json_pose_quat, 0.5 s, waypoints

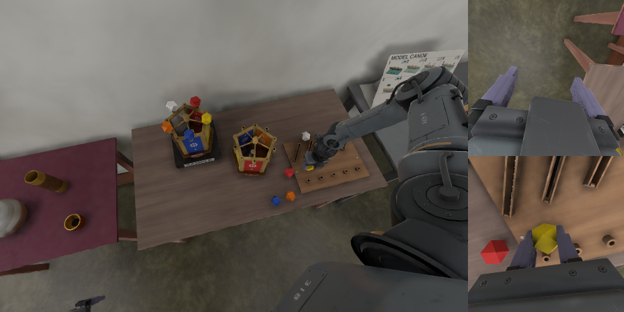R 208 -542 39, 0 0 -100, -61 -79 0, 35. L 341 399 195, 1 0 -100, 82 -58 0, 94. Base. Camera 203 -41 957, 29 -28 -92, -69 -72 0
{"right": {"position": [0.208, -0.542, 0.039], "rotation": [0.001, 0.947, -0.321, 0.001], "gripper": 0.035}, "left": {"position": [0.341, 0.399, 0.195], "rotation": [0.001, 0.888, 0.460, 0.003], "gripper": 0.094}, "base": [0.000, 0.000, 0.000]}

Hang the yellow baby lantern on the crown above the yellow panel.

{"right": {"position": [0.208, -0.542, 0.057], "gripper": 0.034}, "left": {"position": [0.341, 0.399, 0.196]}}
